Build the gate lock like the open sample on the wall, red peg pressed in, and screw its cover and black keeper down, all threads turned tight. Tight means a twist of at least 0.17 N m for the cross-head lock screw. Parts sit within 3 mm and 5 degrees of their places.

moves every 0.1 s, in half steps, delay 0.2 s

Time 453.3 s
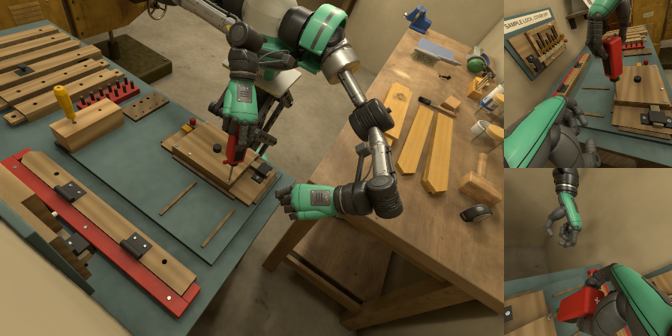C550 R516613360498600497519497402037t513519624i523570625m507573625r490543556l478541551e455570448 L555631330497593536600501505012t518472607i518434608m507456574r490460566l479461559e608604387

R501488503498472499500i499488496m499484494
R501486503500472500500
R503486503501472498500
R503486503499474497500t506531490i499486497m500486495e498506499
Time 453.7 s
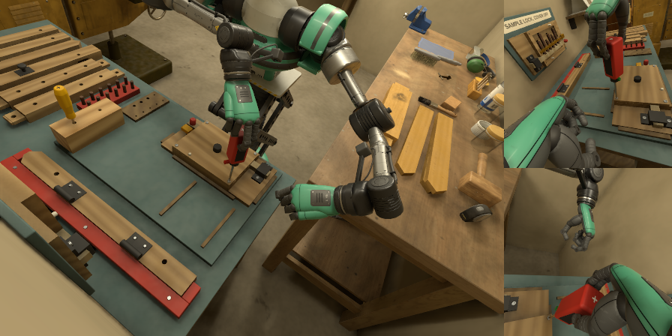C550 R517612360498600496541497409036t522520625i523571625m505571625r490543556l478541551e453574449 L555631330497593536600501505012t518472607i518434608m507456574r490460566l479461559e608604387

R501486503498484499500t502530490m500487495
R501484503
Rt498529491i499485496
Rt495528492
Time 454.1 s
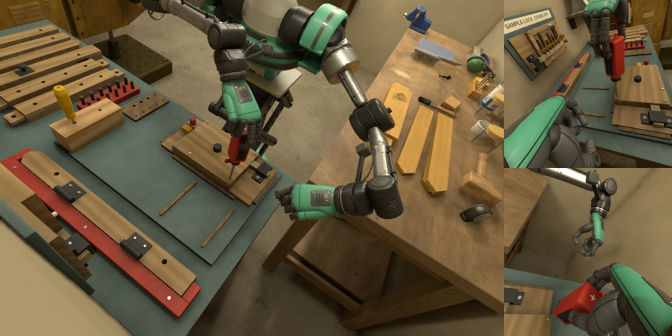C550 R517610360500600495553496415034t528522624i522572626m505570625r490543556l478541551e452574449 L555631330497593536600501505012t518472607i518434608m507456574r490460566l479461559e608603387

Rt493528492
hold
Rt493529491
hold
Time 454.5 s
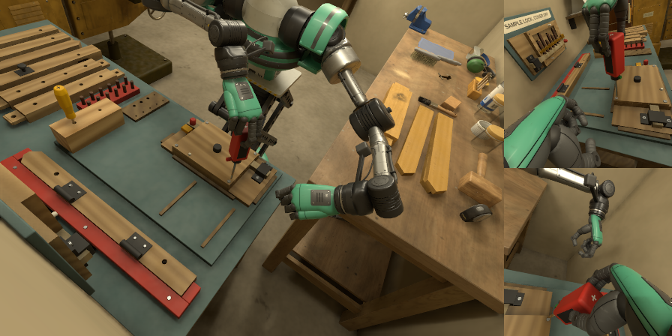C550 R517610360500600496553497415035t524521624i522572625m505570625r490543556l478541551e452574449 L555631330497593536600501505012t518472607i518434608m507456574r490460566l479461559e608603387

Rt494529491
R498498504
hold
Rt497529491i500486497
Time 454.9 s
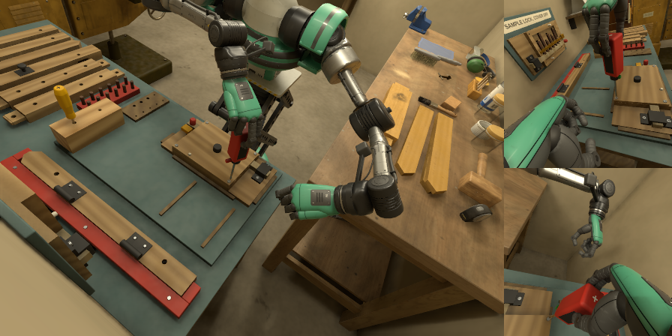C550 R517610361499600496553497415036t519521625i522572625m505572625r490543556l478541551e452574449 L555631330497593536600501505012t518472607i518434608m507456574r490460566l479461559e608603387

hold
hold
R487486510500504500500
R469478522497508501500
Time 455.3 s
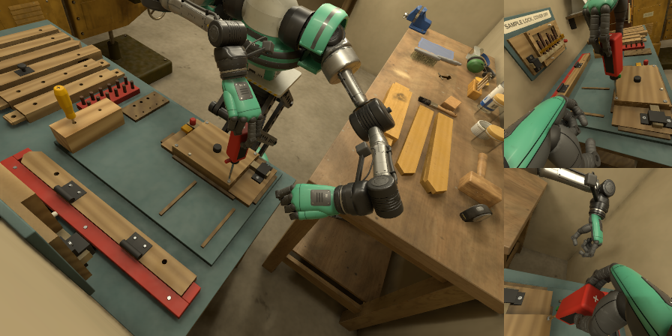C550 R517610361499600496553497415036t516521624i523572625m505573625r490543556l478541551e452574449 L555631330497593536600501505012t518472607i518434608m507456574r490460566l479461559e608603387

R441480532497518501500
R419488540500524500500t499529491
R409490542501528498500e437486554
R409492542500528500500e441484558
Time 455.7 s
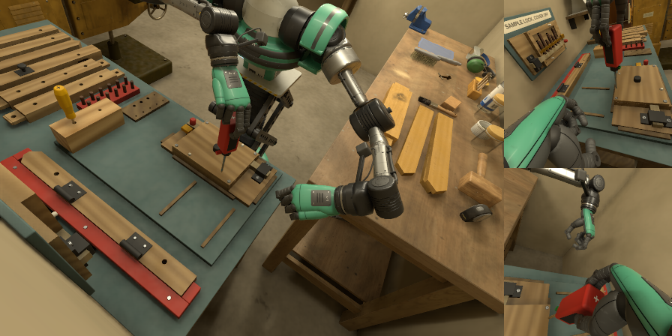C550 R505607367499600494542496409036t515521624i523572625m505573626r490543556l478541551e442572456 L555631330497593536600501505012t518472607i518434608m507456574r490460566l479461559e608603387

R409492542502528501500e448488558
R409492542502528501500e451492560
R409490542500528500500e454494563
R409492542501528498500e458498565
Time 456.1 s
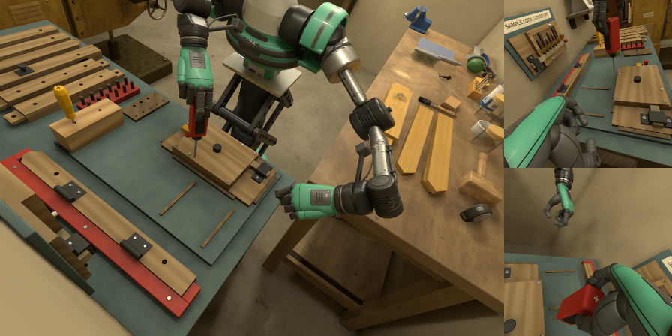C550 R485606376498600495521495402037t514521624i523571625m505573626r490543556l478541551e429570470 L555631330497593536600501505012t518472607i518434608m507456574r490460566l479461559e608603387

R410488540501528498500
R409490542502528501500
R409492542502528501500
R410492540502528501500
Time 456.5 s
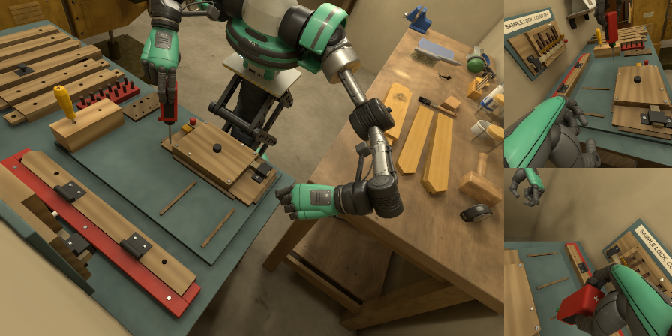C550 R465605385498600495500495400037t514521624i523571625m505573626r490543556l478541551e421570484 L555631330497593536600501505012t518472607i518434608m507456574r490460566l479461559e608603387

R410492540500528500500e480500559
R410490540500528500500e484500558
R411490543500528500500e488502556
R409490542502528501500e490506550
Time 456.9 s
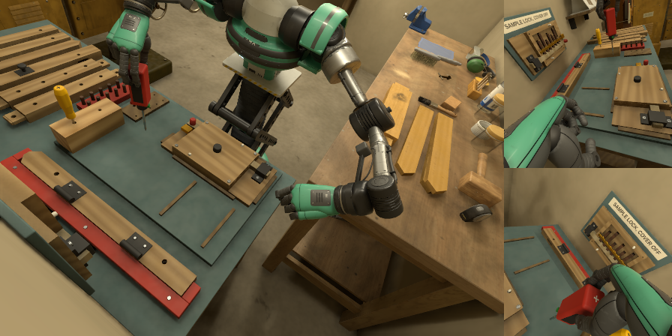C550 R445603394498600495478495402037t514521624i523571625m505573626r490543556l478541551e416571497 L555631330497593536600501505012t518472607i518434608m507456574r490460566l479461559e608603387

R410490540502528501500e492506551
R410492540500528500500e494508545
R413492538500528500500e497504544
R420494536500526500500
